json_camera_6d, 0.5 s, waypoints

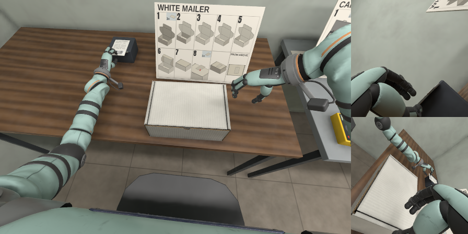R 199 -57 426, 1 42 91, -91 -37 19, 40, tips 13 13 105, 18 66 106, 4 66 106. L -284 -283 709, 9 -50 86, -4 86 50, 18, tips 13 -27 103, 18 -55 104, 3 -59 104. Base. Head 6 54. Camera 568, -1 -47 -88
{"right": {"position": [0.199, -0.057, 0.426], "rotation": [-0.413, 0.827, -0.381, -0.910, -0.369, 0.187], "gripper": 0.040, "thumb": [0.013, 0.013, 0.105], "index": [0.018, 0.066, 0.106], "middle": [0.004, 0.066, 0.106]}, "left": {"position": [-0.284, -0.283, 0.709], "rotation": [0.995, 0.079, -0.055, -0.041, 0.864, 0.502], "gripper": 0.018, "thumb": [0.013, -0.027, 0.103], "index": [0.018, -0.055, 0.104], "middle": [0.003, -0.059, 0.104]}, "base": [0.000, 0.000, 0.000], "head": [0.098, 0.949]}

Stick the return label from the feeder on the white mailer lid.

{"right": {"position": [0.199, -0.057, 0.426], "rotation": [-0.413, 0.827, -0.381, -0.910, -0.369, 0.187], "gripper": 0.041, "thumb": [0.013, 0.012, 0.104], "index": [0.018, 0.066, 0.106], "middle": [0.004, 0.066, 0.106]}, "left": {"position": [-0.281, -0.306, 0.723], "rotation": [0.995, 0.078, -0.060, -0.035, 0.850, 0.526], "gripper": 0.026, "thumb": [0.012, -0.020, 0.104], "index": [0.018, -0.059, 0.105], "middle": [0.004, -0.059, 0.105]}, "base": [0.000, 0.000, 0.000], "head": [0.099, 0.948]}
